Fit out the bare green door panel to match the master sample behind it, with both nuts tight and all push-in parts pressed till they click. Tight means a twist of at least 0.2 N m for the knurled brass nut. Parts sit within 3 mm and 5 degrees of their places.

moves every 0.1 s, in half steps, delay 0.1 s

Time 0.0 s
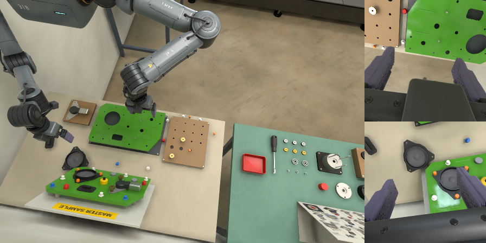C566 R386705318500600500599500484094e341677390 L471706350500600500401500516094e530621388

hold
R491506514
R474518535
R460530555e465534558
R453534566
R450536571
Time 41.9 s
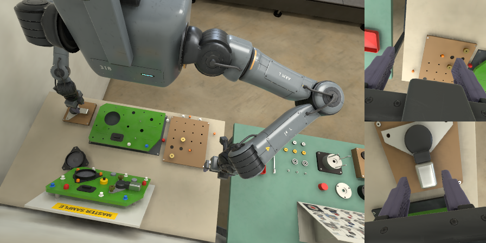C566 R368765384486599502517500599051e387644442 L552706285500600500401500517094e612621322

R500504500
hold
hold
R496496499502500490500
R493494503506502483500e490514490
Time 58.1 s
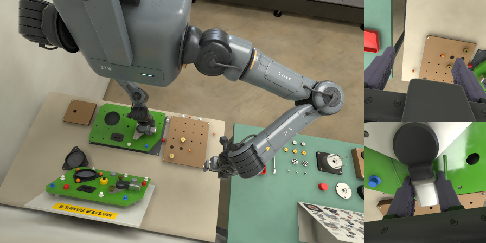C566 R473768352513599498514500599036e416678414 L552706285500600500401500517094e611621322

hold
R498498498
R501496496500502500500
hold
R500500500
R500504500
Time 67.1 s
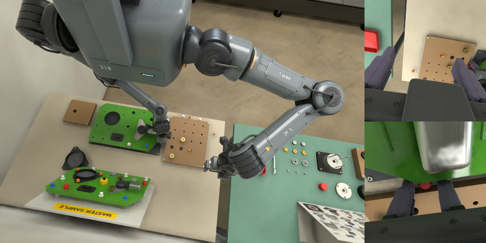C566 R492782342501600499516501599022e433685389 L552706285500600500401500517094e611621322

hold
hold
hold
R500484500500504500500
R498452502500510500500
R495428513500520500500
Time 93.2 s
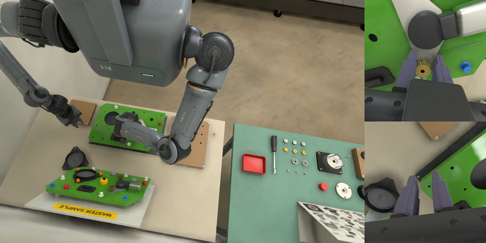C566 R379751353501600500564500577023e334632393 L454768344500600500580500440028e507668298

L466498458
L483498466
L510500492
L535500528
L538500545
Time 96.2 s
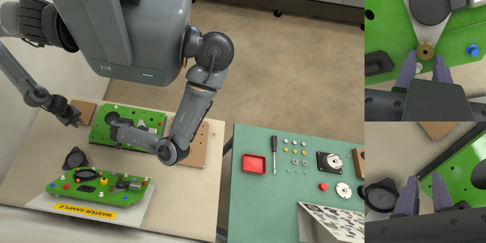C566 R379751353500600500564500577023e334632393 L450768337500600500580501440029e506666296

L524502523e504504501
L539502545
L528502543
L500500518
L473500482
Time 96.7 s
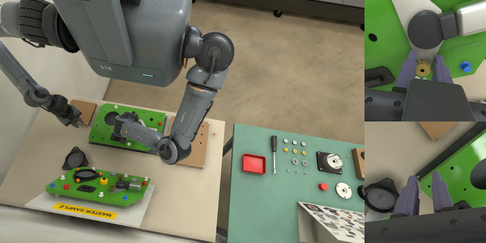C566 R379751353501600500564500577023e333632393 L454768344500600500580500440028e506668298

L464500458500500500500
L477498462
L502498482
L529500518
L538502543
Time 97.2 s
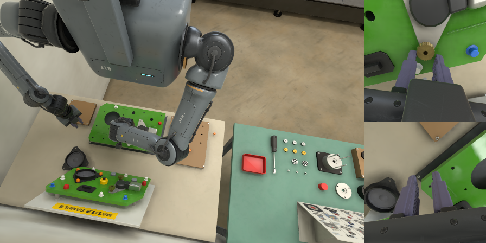C566 R379751353500600500564500577023e333632393 L450768337499600500580500440029e505666296

L526502540
L500502518
L475500484
L462498457
L476498460
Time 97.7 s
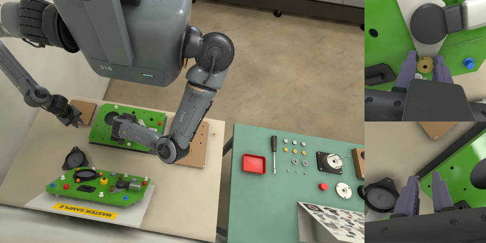C566 R379751353501600500564500577023e333632393 L452768341500600500580500440029e505668298

L500498480
L527500516
L538502543
L530502543
L502502521
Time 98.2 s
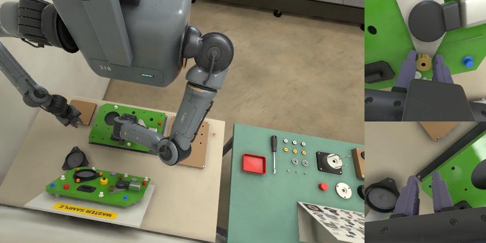C566 R379751353501600500564500577023e333632393 L455768343499600500580501440028e507668298

L473500484
L462500457
L474498458
L500498480
L529500516
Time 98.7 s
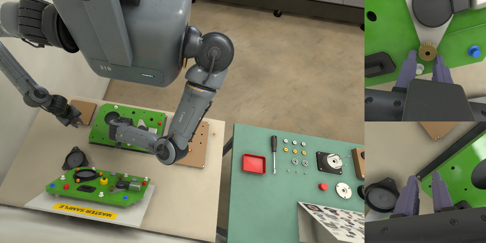C566 R379751353500600500564500577023e333632393 L450768337500600500580500440028e504667297

L540500543
L528502541
L504502521
L475500484
L463500462
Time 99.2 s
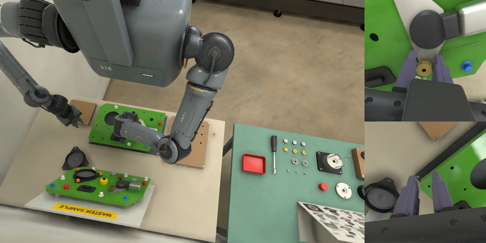C566 R379751353500600500564500577023e333632393 L454768344500600500580500440029e507669298

L481498475
L507500504
L516500514
hold
hold
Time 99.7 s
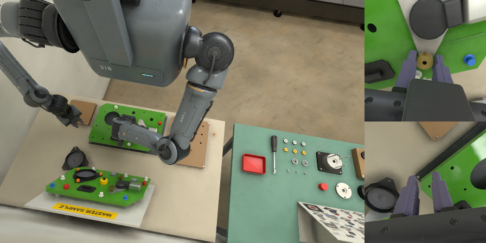C566 R379751353501600500564500577023e333632393 L452768341500600500580500440028e506668297

hold
L500500500500500500472
hold
hold
hold
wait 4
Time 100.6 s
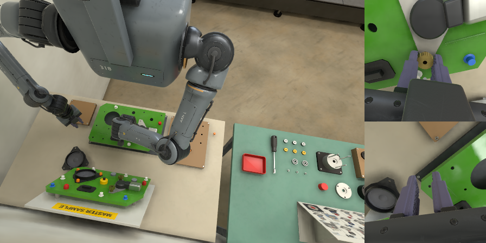C566 R379751353500600500564500577023e333632393 L452768341500600500580500440024e506668298

L500500498500508500500
L500500498500542500500e489488494
L500500500500580500500e491492496
L500500500500488500500e504504501
hold
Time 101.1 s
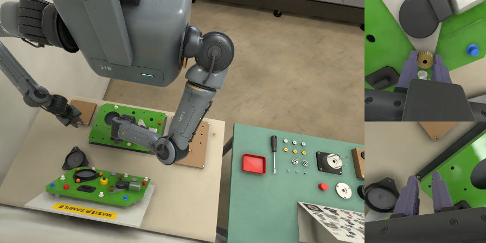C566 R379751353500600500564500577023e333632393 L452768340500600500560500420025e505667297

L502500500500480500500
hold
hold
L500500500500538500500e489490496
L500500500500570500500e487488495
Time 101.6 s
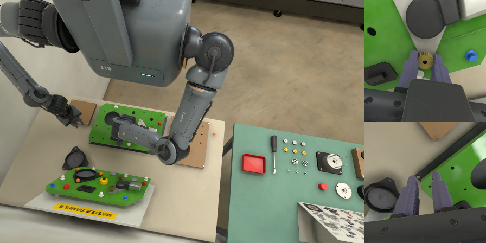C566 R379751353500600500564500577023e333632393 L452768341500600500573500431024e506667297

L500500500500552500500
L500500498500520500500
L500500498
hold
L500500498500500500516
hold
L500500500
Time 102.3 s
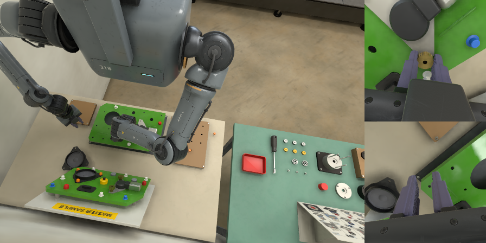C566 R379751353500600500564500577023e334632393 L452768341500600500548500412025e503665296

hold
hold
hold
hold
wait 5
L502494500500498500500
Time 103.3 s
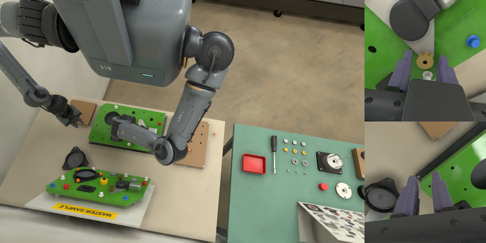C566 R379751353500600500564500577023e334632393 L452768341500600500548500412041e503665296

L508470500500492500500
L523450499500486500500
L555456499500476500500
L586474500500468498500
L602492501500464498500
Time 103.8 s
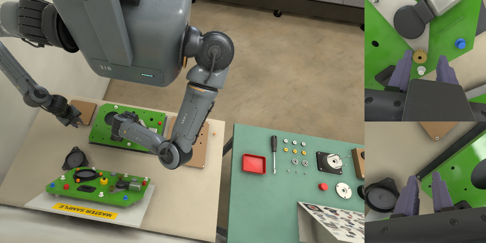C566 R379751353500600500564500577023e333632393 L461759341499600500560501420041e514665291

L604504502500464500500
L604510502500464500500
L602510501500464500500
L602508501500464498500
L602508501500464498500e615486508
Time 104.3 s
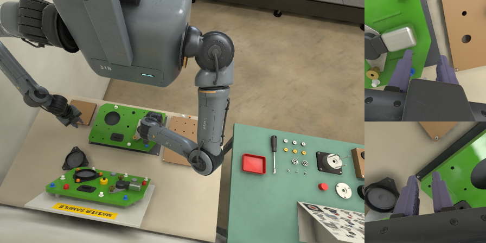C566 R379751353501600500564500577023e333632393 L489760341500600500584500446041e543664289

L602510501500466500500e629480519
L602514503500466500500e636474535
L592522501500466500500e627472549
L580534501500468502500e604478557
L549540500500478502500e563496548
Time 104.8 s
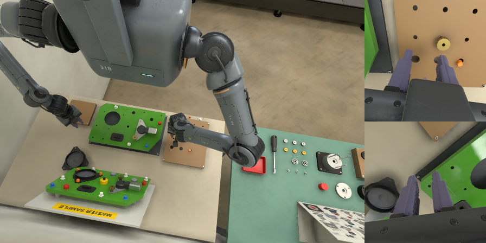C566 R379751353501600500564500577023e333632393 L514764341501600501596499474041e572659297

L518538500500490500500e525510534
L500524500e505510517
L500508500
hold
hold
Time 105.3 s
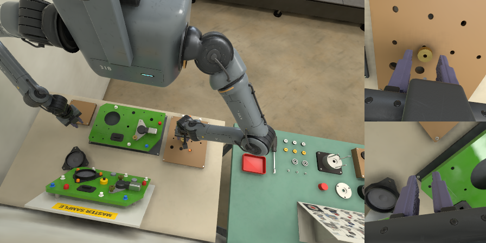C566 R379751353501600500564500577023e333632393 L521771342501600501599500484041e580660304

hold
hold
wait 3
L500510500
L502520500
L502524502
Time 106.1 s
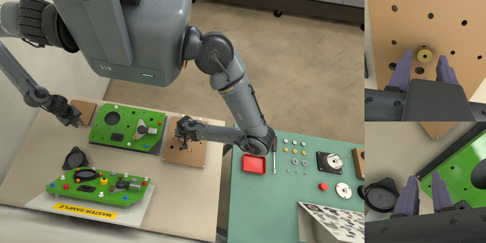C566 R379751353500600500564500577023e333632393 L521774341500600500599500484041e579661305

L500522502
L500516500
L500510500
hold
L500502500
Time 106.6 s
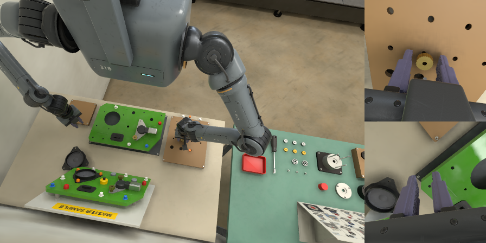C566 R379751353500600500564500577023e333632393 L521777342500600500599500484041e577663305

hold
hold
L500500500500500500460
hold
hold
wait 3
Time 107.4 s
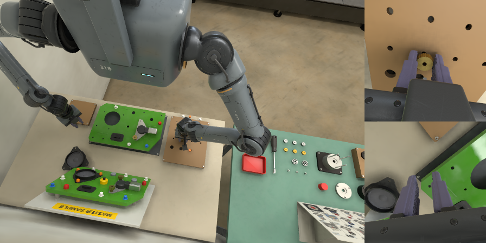C566 R379751353500600500564500577023e333632393 L521778342500600500599500484025e577663305

L500494500500498500500
L493468503500494500500
L482442508500488500500
L453440519498480500500
L426452531500472500500
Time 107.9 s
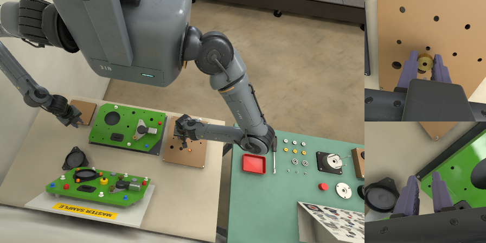C566 R379751353501600500564500577023e333632393 L518769343500600500600500491025e580661306

L408466538500468500500
L406474539500470500500
L405480541500470500500
L406480539500468500500
L404480539500468500500
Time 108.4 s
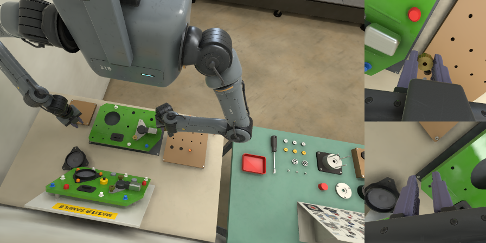C566 R379751353500600500564500577023e333632393 L492761353500600501598500520025e570676321

L404480539500470500500
L404480539498470500500
L406484539498470500500
L408494538500470500500
L418508532500472502500
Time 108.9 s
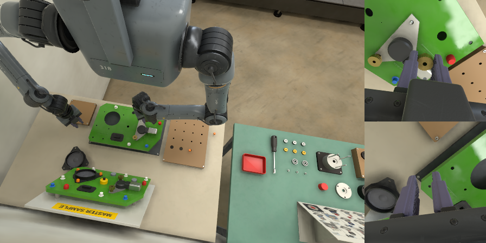C566 R379751353500600500564500577023e333632393 L466756364501600500588499548025e551688344

L448524522500482502500
L480532508500492500500
L498522502502496500500
L500508498
hold
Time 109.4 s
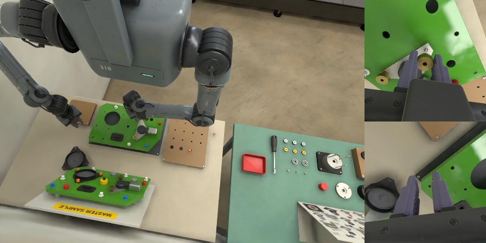C566 R379751353500600500564500577023e333632393 L456762368500600501581499559025e538690342

hold
L502510502
L502520502498500502500
L502518500
L500514498
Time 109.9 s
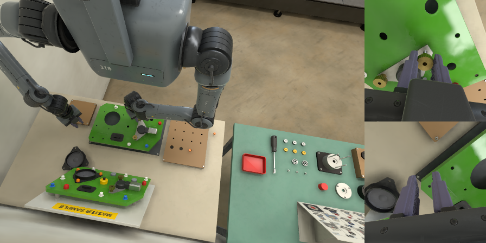C566 R379751353500600500564500577023e333632393 L457765368499600500581501559025e537690339

L502510500
L500508500
L500508500
L500506500
L500504500
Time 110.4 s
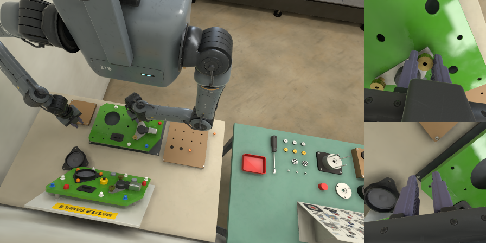C566 R379751353500600500564500577023e333632393 L457767368499600500581501559025e537690338

hold
hold
L500500500500546500500
L500500500500592500500
L500500500500608500500
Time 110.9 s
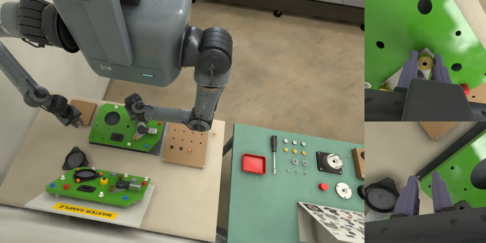C566 R379751353500600500564500577023e333632393 L457768368499600500593500538025e535689337

L500500500500608500500
L500500500500608502500
L500500500498608502500
L500500500498610502500
L500500500500602500500
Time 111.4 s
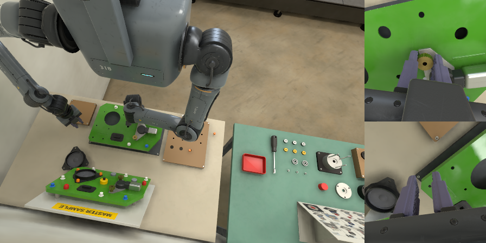C566 R379751353500600500564500577023e333632393 L457768368499600500573500432025e519685322

L500500500500562500500
L500500500500522500500
hold
hold
L500500500500500500515
L500500500500500500504
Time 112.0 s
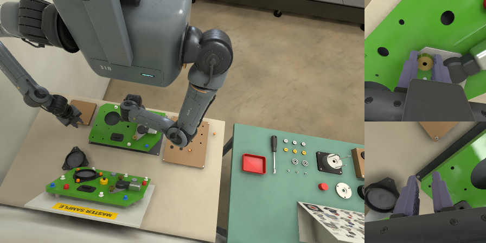C566 R379751353500600500564500577023e333632393 L457768368500600500551500414025e515683318

hold
L500502500
L498504498
L488502487
L484500480
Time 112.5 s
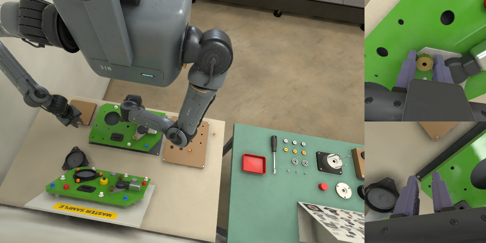C566 R379751353500600500564500577023e333632393 L456768367500600500551500414029e514682318

L511500498
L543502519
L539502527
L506502518
L468500495
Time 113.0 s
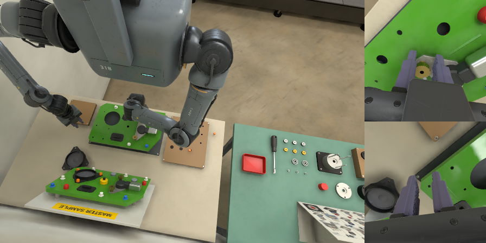C566 R379751353501600500564500577023e333632393 L460768370500600500551500414029e516683319

L448500475
L463498474
L495498483
L536500506
L552500525
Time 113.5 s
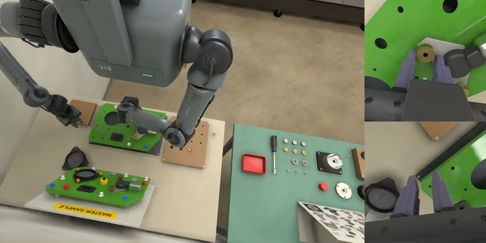C566 R379751353500600500564500577023e333632393 L454768366499600501551501414030e513682318

L539502527
L505502515
L466500495
L450498477
L465498474
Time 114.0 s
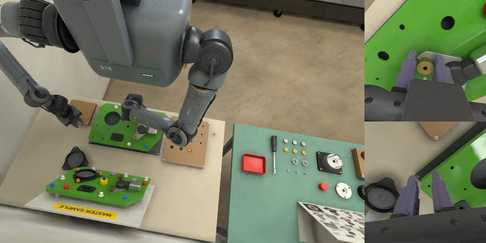C566 R379751353501600500564500577023e333632393 L457768368500600500551500414029e515683319

L495498483
L532500505
L550500525
L537502526
L505502515
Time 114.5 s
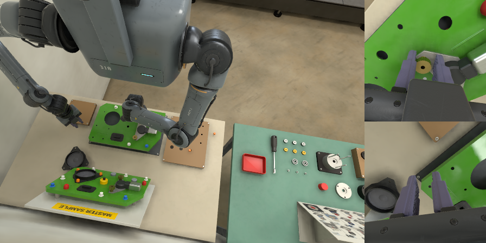C566 R379751353501600500564500577023e333632393 L460768369499600500551501414029e516683318

L468500495
L450500475
L463498474
L495498483
L534500505
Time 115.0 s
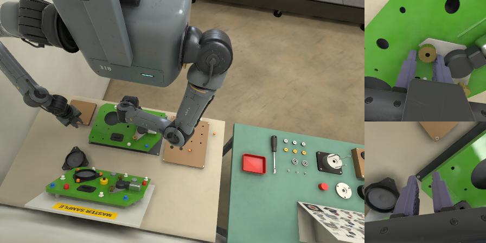C566 R379751353500600500564500577023e334632393 L453768366500600500551500414029e512682318

L552500525
L537502526
L505502515
L466500495
L450500475
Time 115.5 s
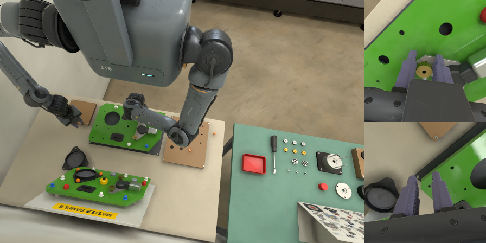C566 R379751353500600500564500577023e333632393 L459768370500600500551500414030e516683319

L463498474
L495498483
L534500505
L552500525
L539502527
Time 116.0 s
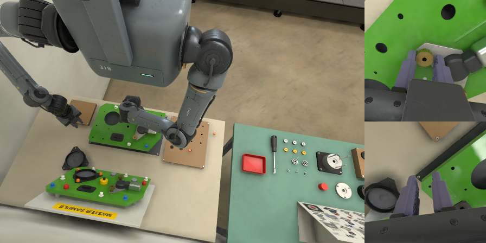C566 R379751353500600500564500577023e333632393 L459768368499600501551501414029e516683318

L505502515
L466500495
L448498477
L463498474
L494498482
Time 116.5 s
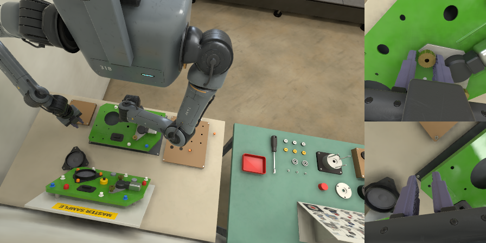C566 R379751353500600500564500577023e334632393 L454768367500600500551500414029e513682319

L534500505
L552500525
L539500527
L505502515
L466500495
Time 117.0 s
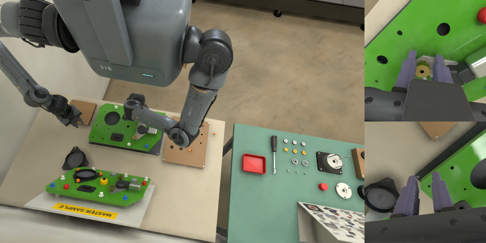C566 R379751353501600500564500577023e333632393 L460768370500600500551500414029e516683319

L448500475
L463500474
L495498483
L536500506
L552500525
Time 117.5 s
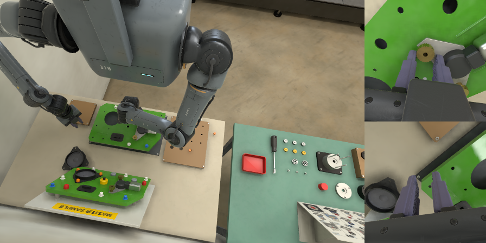C566 R379751353500600500564500577023e333632393 L456768367499600501551501414029e514682317

L537500526
L505502515
L466500495
L448500475
L463500474
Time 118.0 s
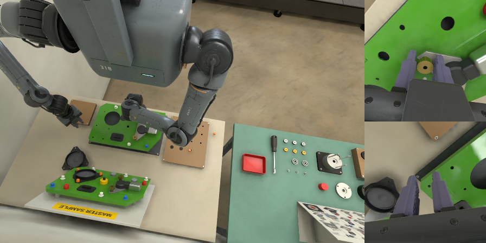C566 R379751353501600500564500577023e334632393 L455768367500600500551500414029e513682319

L495498483
L534500505
L550500525
L537500526
L505500517
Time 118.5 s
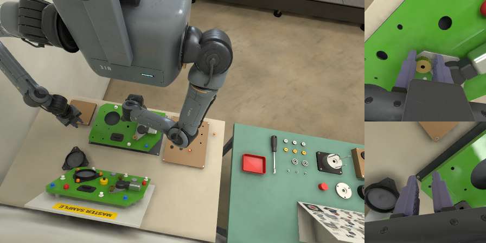C566 R379751353501600500564500577023e333632393 L460768370500600500551500414029e517683318

L468500495
L448500475
L463500474
L495498483
L534500505
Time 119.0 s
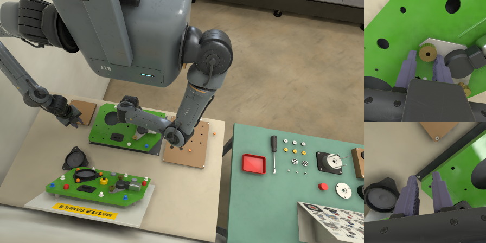C566 R379751353500600500564500577023e334632393 L453768366500600500551500414029e512682318

L552500523
L543502517
L520502504
hold
hold
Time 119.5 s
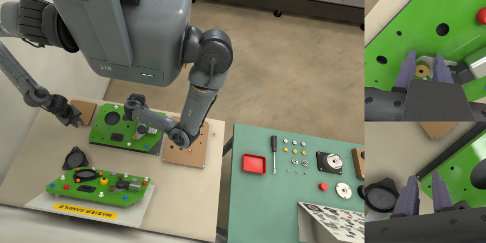C566 R379751353500600500564500577023e333632393 L461768370499600501551501414029e517683317

L497500503
L488500508
L464500494
L450500475
L463500474
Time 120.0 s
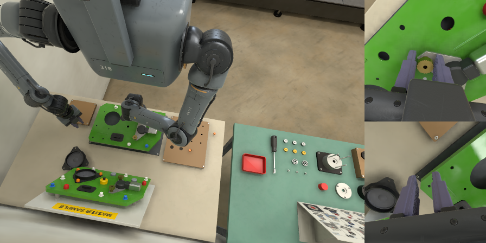C566 R379751353501600500564500577023e334632393 L455768367500600500551500414029e513682319

L494498482
L534500505
L552500525
L539502527
L508502518
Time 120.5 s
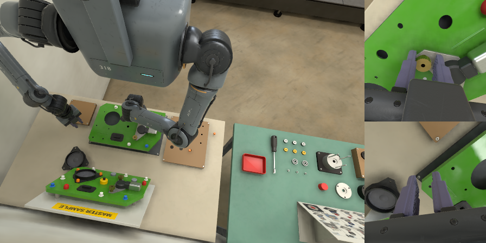C566 R379751353501600500564500577023e333632393 L460768370500600500551500414029e516683318

L468502495
L448500475
L461498473
L492498482
L532500505500500502500
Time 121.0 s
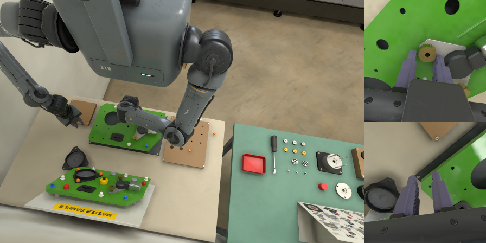C566 R379751353500600500564500577023e333632393 L454768366500600500551500414029e512682318

L552500525e543510501
L539502529
L506500518
L467498493
L448500475
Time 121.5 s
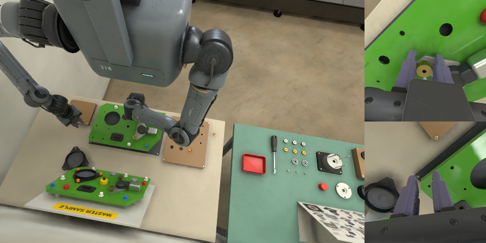C566 R379751353501600500564500577023e333632393 L459768370500600500551500414030e517684319

L461500473
L492498482
L532500505
L554500526
L541502529
